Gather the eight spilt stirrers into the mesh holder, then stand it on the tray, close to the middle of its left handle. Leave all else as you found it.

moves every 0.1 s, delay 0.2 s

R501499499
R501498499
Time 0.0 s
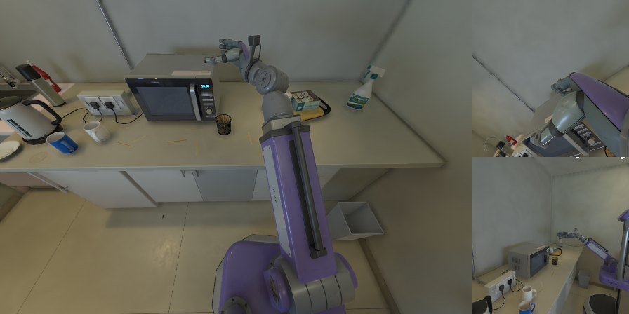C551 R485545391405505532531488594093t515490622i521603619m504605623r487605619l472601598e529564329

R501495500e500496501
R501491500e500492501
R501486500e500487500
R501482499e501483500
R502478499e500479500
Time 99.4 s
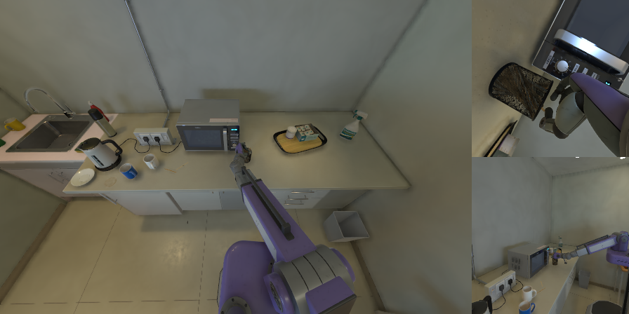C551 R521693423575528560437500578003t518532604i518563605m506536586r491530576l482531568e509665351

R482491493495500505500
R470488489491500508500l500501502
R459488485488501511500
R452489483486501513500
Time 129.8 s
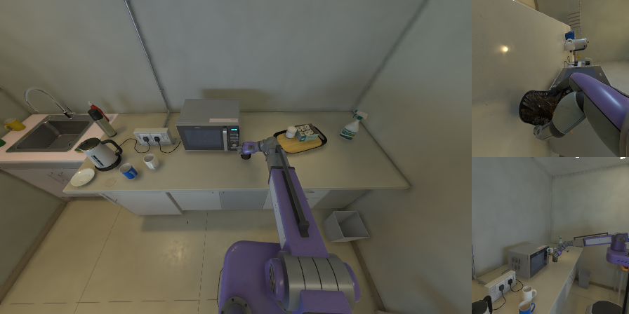C551 R517695418490579560401500484069t515503623i521588623m504587623r487585620l472582606e548647371

R509495492501505500500
R517494491501508500500
R526492492500512500500
R535491496500515500500
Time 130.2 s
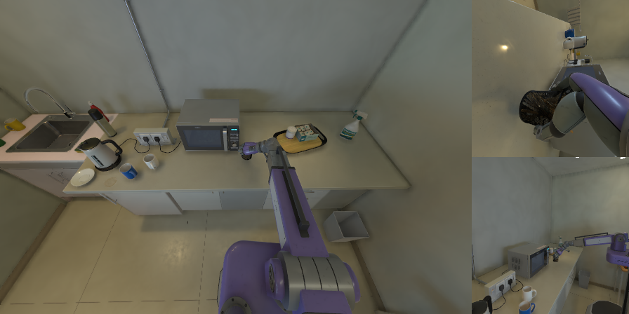C551 R519694416493579561401500489069t515503623i521588623m504587623r487585620l472582606e549647368

R542491504500517500500
R548492512500518500500
R549494519500519500500
R549495524501519500500
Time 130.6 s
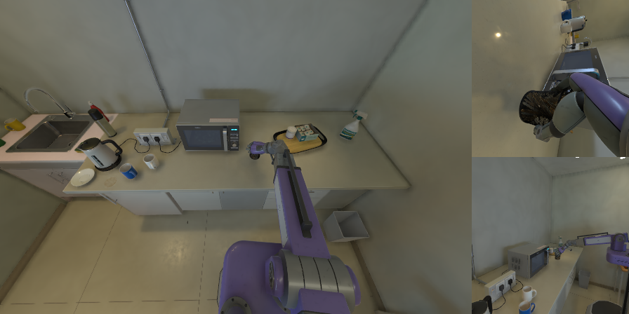C551 R536691417508579561401500513069t515503623i521588623m504587623r487585620l472582606e558644362

R549495527501520499500
R548496528501520499500
R547497529500519499500
R547498530500519499500
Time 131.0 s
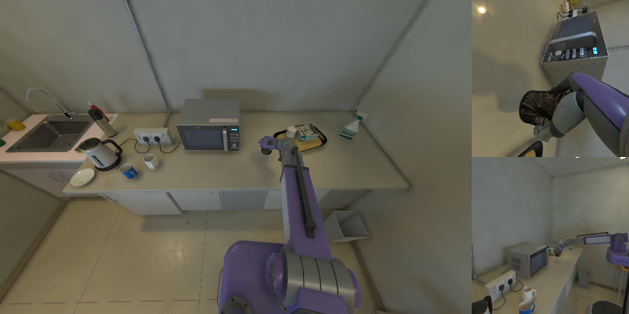C551 R554690426522579557407500536069t515503623i521588623m504587623r487585620l472582606e565643365

R547499532500519499500
R546500533501520499500
R544501532501519500500
R542503531501518500500
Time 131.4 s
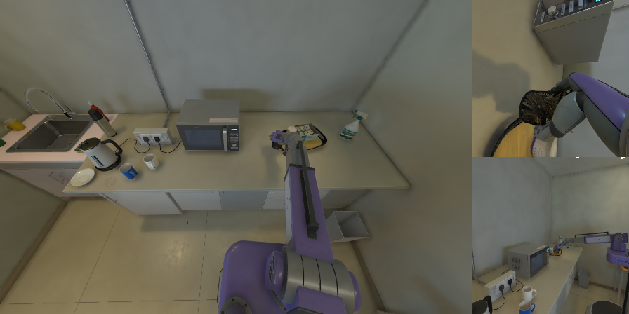C551 R573690438536579549419500559069t515503623i521588623m504587623r487585620l472582606e573643374

R537504528501516499500
R530505523501514499500
R521504516500510499500
R514503510500507499500t498519498i500490500
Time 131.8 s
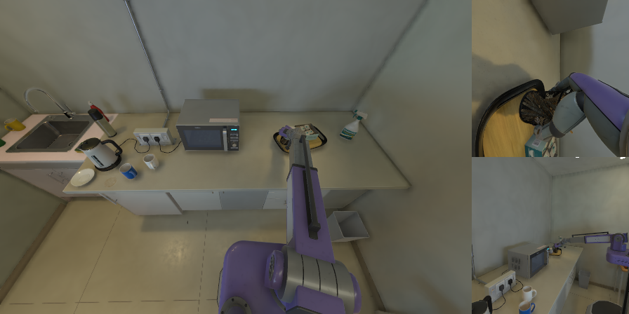C551 R589692449547579540435500576069t515503623i521588623m504587623r487585620l472582606e580645385

R507502505
hold
hold
hold
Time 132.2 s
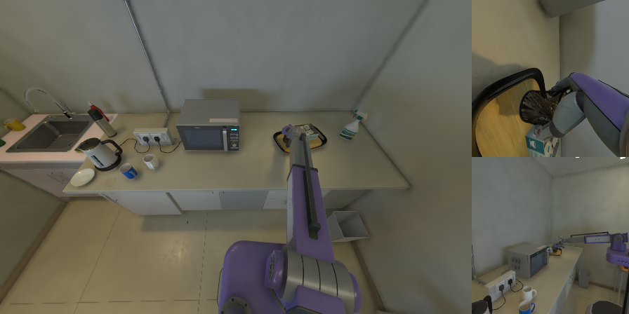C551 R595694453550579536442500581069t515504623i521588623m504588623r487585620l472583606e582647390

hold
hold
R499501501
R498504503
R498510505500501501500
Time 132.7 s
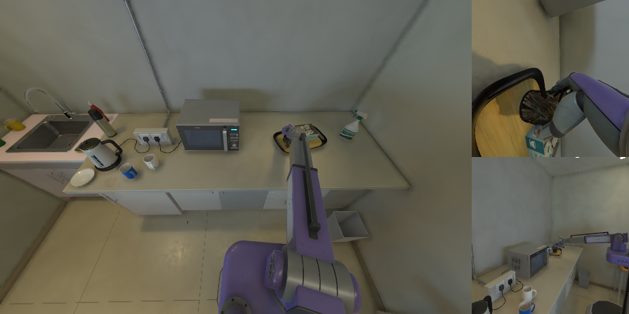C551 R595693453551578536442500581069t515504623i521588623m504588623r487585620l472583606e582647390

R497515506
R498518505
R498518503
R500514501
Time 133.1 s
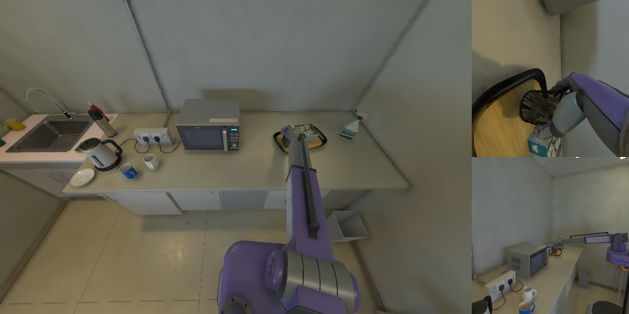C551 R593698456550579535442500582069t515504623i521588623m504588623r487585620l472583606e581652393

R500511499
R500506498
R500502499
hold
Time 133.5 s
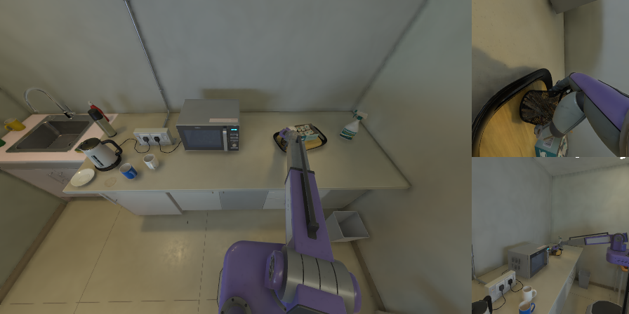C551 R593704456550579535442500582069t515504623i521588623m504588623r487585620l472583606e581656394

hold
R501500499
hold
Rt501518498r501497500l500498500
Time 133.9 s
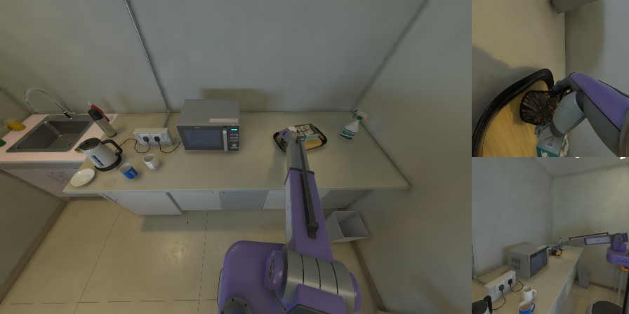C551 R593705456550579535442500582069t514504623i521588623m504588623r487586620l472583606e581656394

Rt501509500i499495501m500497500r500498500l500499500
Rt501500500i500499500m500499500r500499500l501500500
Rt500499500i500501500m500501500r500501500l501499500
hold
